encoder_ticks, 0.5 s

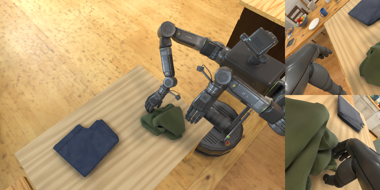R joints -47 125 32 122 37 -49 100, 513 -291 778, 10 -1 -99, 99 -13 10, 50, tips 14 14 124, 21 79 126, 4 79 126, -12 80 122, -27 81 109. L joints 129 10 -82 88 82 -97 77, 502 -41 1084, 0 0 -100, -100 0 0, 96, tips 15 12 123, 21 -106 124, 4 -106 125, -13 -107 122, -28 -104 102. Torso joints 171. Base. Camera 1005 124 1965, -36 -39 -85, -72 69 -1
1518,3469,2412,3433,2465,1491,3181,50,14,14,124,21,79,126,4,79,126,-12,80,122,-27,81,109,3520,2166,1119,3049,2980,949,2919,96,15,12,123,21,-106,124,4,-106,125,-13,-107,122,-28,-104,102,171,0,0,2048

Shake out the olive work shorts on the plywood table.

1521,3482,2405,3417,2507,1507,3163,29,15,19,124,21,72,126,4,72,126,-12,73,122,-27,76,109,3521,2165,1119,3047,2981,948,2918,96,15,12,123,21,-106,124,4,-106,125,-13,-107,122,-28,-104,102,170,0,0,2048
